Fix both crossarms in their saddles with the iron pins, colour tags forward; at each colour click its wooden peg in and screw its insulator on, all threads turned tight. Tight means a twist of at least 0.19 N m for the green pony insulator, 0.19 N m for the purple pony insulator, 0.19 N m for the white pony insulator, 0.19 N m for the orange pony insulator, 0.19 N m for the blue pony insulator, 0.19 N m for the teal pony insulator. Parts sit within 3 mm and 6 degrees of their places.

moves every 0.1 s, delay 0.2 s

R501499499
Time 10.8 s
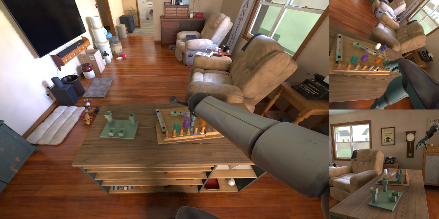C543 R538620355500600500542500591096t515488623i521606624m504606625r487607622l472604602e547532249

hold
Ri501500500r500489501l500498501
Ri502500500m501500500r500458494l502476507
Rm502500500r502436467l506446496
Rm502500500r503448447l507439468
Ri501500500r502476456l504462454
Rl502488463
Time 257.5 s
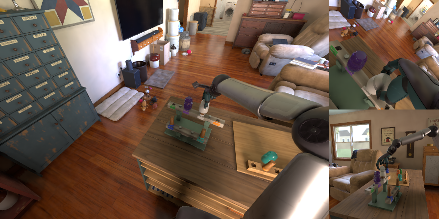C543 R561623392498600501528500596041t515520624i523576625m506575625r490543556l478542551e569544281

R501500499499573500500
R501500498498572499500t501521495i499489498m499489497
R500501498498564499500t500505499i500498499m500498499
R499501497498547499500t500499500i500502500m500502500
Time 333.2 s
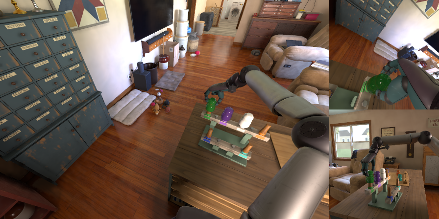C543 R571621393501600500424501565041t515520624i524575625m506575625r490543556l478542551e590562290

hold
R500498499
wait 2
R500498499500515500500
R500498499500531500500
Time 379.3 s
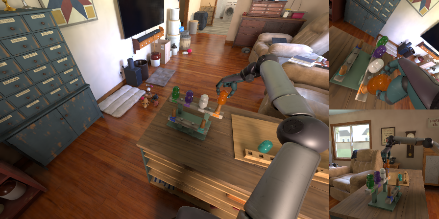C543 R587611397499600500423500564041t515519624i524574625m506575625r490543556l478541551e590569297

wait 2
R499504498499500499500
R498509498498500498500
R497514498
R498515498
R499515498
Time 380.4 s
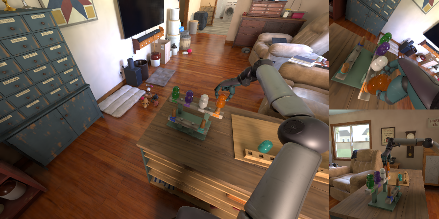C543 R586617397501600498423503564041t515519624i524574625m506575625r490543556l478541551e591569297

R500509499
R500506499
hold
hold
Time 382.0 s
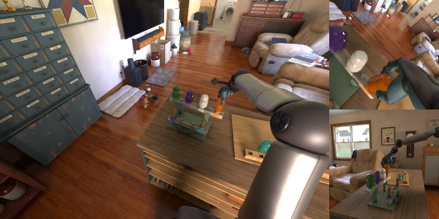C543 R587623397500600497531503595041t515519624i523574625m506575625r490543556l478541551e564547288

R500499498500574496500
R499500498500570497500t501517497i498492499m499492498
R499500498500562497500t500502500i499499500m500499500
R499500498500541498500t500498500i499502500m500502500
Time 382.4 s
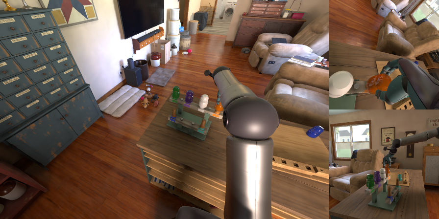C543 R587623397500600498590501544041t515519624i524574625m507575625r490543556l478541551e545554298

R499500497499508499500t500496500i500504500m500504500
R499499497499475500500e502476481
R500498497499450501500
R500499498499436502500t500498500m500499500r500499502l500499502
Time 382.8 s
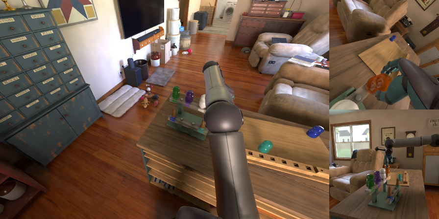C543 R587624397501600498600499494046t515517624i524577625m507578625r490543556l478541551e542567309

R499500498500429502500t500499500l501498503
R499500499500428502500r500498506l500498505
R499498499501430502500t500501500r500499504
R499497499501433501500
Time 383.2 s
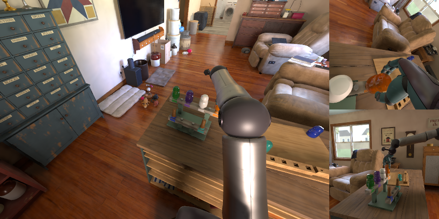C543 R587624397500600496585502553050t515514624i524579625m507579625r490542557l478540553e547552297

R499497499501435501500i500499500r500500502l501500502
R500496499501435502500r500500502
R500496500501433503500r500500502l501500502
R502496500501430504500t500504500i500496500r500499503l500500502
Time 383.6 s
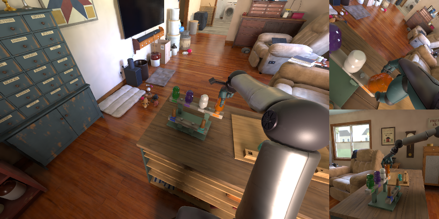C543 R587624397502600495524504597050t515515625i524579626m506579626r490541562l478539557e566548287

R502496499501434504500t500505500i500495500r500499503l500500502
R503497499501443503500t500505500i500495500
R502498498501472502500t500500499i500498500
R502499499501505501500t500514498i499494499m499493499r500500499l500500499
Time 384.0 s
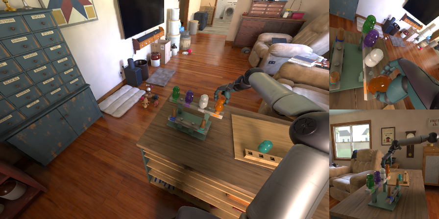C543 R586624397502600496451505587045t515517625i524575626m507578625r490540565l479539559e587560290

R501499498501536500500t501530492i498486497m499485496r500500497l501500497
R500500498501556499500t503544483i498478493m499478492
R501500499501565498500t503542484r500500497l501501497
R501500498501566498500i498478493m499477492r500500497l501500497
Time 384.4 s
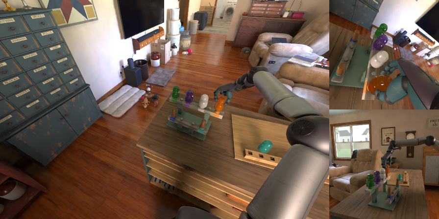C543 R586623397502600497442504581040t516520624i524573625m506577625r490540565l479539559e589563291

R502500498501565498500t503538486i497480495m499478493
R502500498501564498500t503534488i497483495m500481494r500500497l500500498
R502500497501565497500t503529491i497486497m500483496l500500498
R503499497501568497500t502525493i498487497m500485496r500501497l500500498e435511526
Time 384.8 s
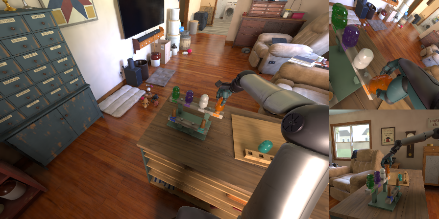C543 R586624397501600496510503599038t516521624i525571625m506577625r490540561l479539555e571549287

R502499497501571496500t501522494i498488497m499486496l500501498
R502500497500574496500t500520495r500501498
R502500497500572496500t499514497i499492499m500491498
R501500497500564497500t499504500i500498500m500498500r500500501l500499501
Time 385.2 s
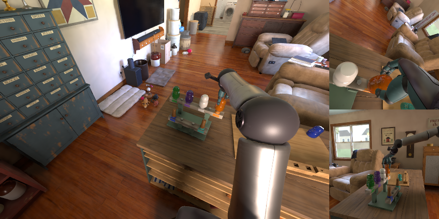C543 R587624397499600498575502566039t518521624i524573625m506577625r490541558l479540553e550550293

R500500497500547498500t500499500i500502500m500502500l500499501
R499500497499515499500t500498500i500504500m500504500
R499500497499482500500t500494500i499506500m500506500r500499501l500500501
R500499497499454501500t498495500i499505500m500505500r500499503l500500503
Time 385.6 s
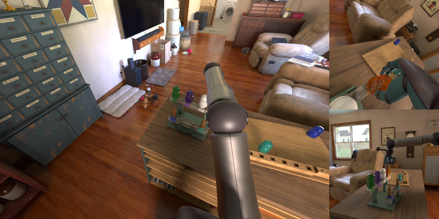C543 R587624397501600498600499498042t517518625i525573625m506578626r490541558l478540553e542565308

R499499498499438502500t498497500i499504500m500501500r500498503
R499499498499429502500t498500500i500501500m500496500r499501504
R498499499499427501500t499501500i500499500r499501504l500500502
R498499499500429501500
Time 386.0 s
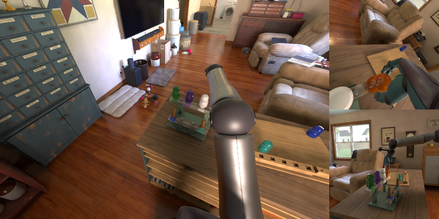C543 R587624397500600497595501531053t516513625i524579625m506583626r491540561l478539555e543557301

R498498499501432501500t500501500r500500502l501500502
R499497500501434502500r500500502l501500502e575502481
R499496500502434502500
R500495500502433503500l500500502
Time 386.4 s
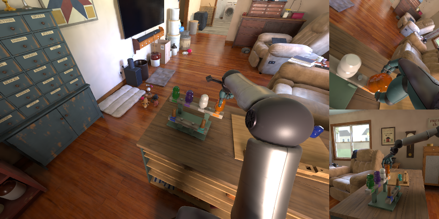C543 R587625397501600495545504589050t515514625i524579625m506579626r490540565l478539557e559548290

R501495499502430503500t500501500i500499500m500498500
R501495499501433503500t500505500i500495500m500494500
R502495499501439503500
R501497499501455503500t499500500i500495500m500499500
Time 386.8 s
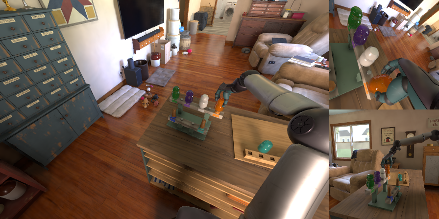C543 R586625397502600495472505596049t515515625i524578625m506579626r490540566l478539560e582555288

Rt499501500i499500500m500498499
Rt500519497i499492499m500490497r500500498l501500498
Rt502536489i498484496m500483494r500500497
Rt504545483i498478494m499478492l501500497
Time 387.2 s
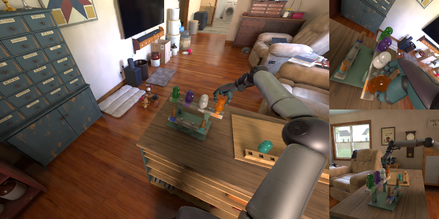C543 R586624397502600497425503567044t516516625i524574625m506576626r490540566l478539560e592569296

R500498499500499500500t503542484i498479494r500500497
Rt503540485i498478494m499477492r500500497l501500498
Rt502536487i498480495m500479493l501500498
Rt501531490i499483496m501482495r500500497l500500498
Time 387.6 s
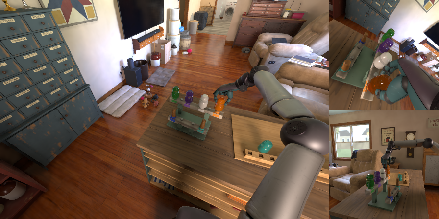C543 R587624397501600497424503565039t516520624i523573625m505575625r490540563l479539557e592570296

Rt500527493i499486497m501484496l500500498
Rt500523494i499488497m500486496r500501497l500500498
Rt500520495i498489498m499487496r500501497l500501498
R500497499t500518496i498491498m499489497l500501498
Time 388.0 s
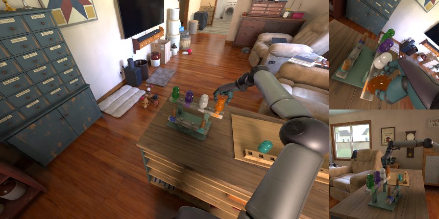C543 R587624397501600497423503564040t516520625i524573625m507575626r490540560l479540554e592570297

Rt500517496r500501498
R500497499t500521495i499489497m500487496l500501499
Rt501525494i499487497m500485496r500501499l500501499
Rt501528493i499486497m500484495r500501499
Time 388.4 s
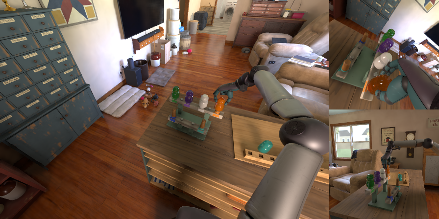C543 R587624397501600497423503564040t516519624i524573625m506575626r490541557l478541552e592570297

Rt502530492i498486497m500484495
R500497498501503500500r499501499
R500497498501516500500t501529492
R500497498501532499500
R500498498500550498500t502527493i499487497
R500499498500562498500
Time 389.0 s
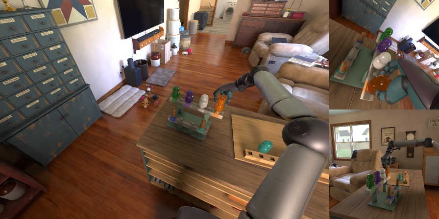C543 R586624397501600497429503571040t515519624i524572625m506575626r490543556l478542551e592569295

R500499498501567498500t503526493i499488497m499485495
R501499498502567498500t504525494m499486496
R502499498502565498500i498489498
R502499498501564498500
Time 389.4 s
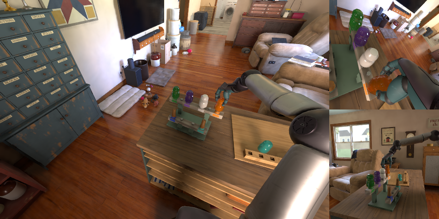C543 R586624397501600496489504599040t514519624i524572625m506575626r489543556l478542551e581554287

R501498498501566497500
R501498498500569497500
R501498498500572496500
R501498498500574496500
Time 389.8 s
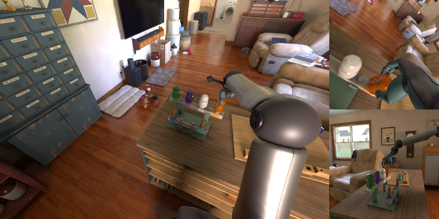C543 R587624397500600497558503581040t516519625i524573625m506575626r489543556l478542551e558548289

R500498497500570496500t500512498i499494499m500493498
R499498497500561497500t499500500i500499500m500499500
Rt499498500i500502500m500502500
R498499498500505499500t500496500i500504500m500504500
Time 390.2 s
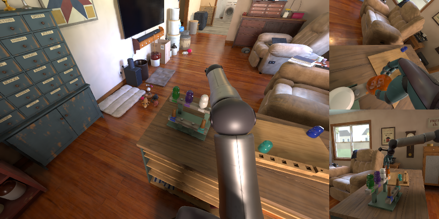C543 R587624397500600498599500514041t516519625i524573626m506575626r489543556l478542551e542559303

R499499497499472500500t500496500i500504500m500504500
R500499497499448501500e510453460
R500499498499434502500m500500499
R500500498499428502500r500500501
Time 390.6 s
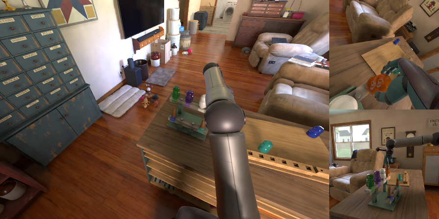C543 R587624397501600497599499510049t516514625i524578626m506580626r489543556l478542551e541564307

R499500499500428502500r500499502l500499501
R499499499501430502500t500501500m500499500r500498506l501498505
R499498499501433502500r500499504l501499504
R500497499501435502500r500499506
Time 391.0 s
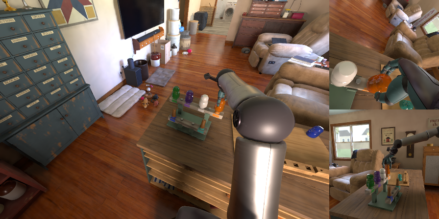C543 R587625397500600495563503577050t515513625i524578626m506579625r490542557l478541552e551550293

R500496499501435502500t500501500r500499505l501498503
R501496499501433502500l501498503
R502496499501430503500t499505500i500494500m500495500r500500503l500499504
R503496499502435504500
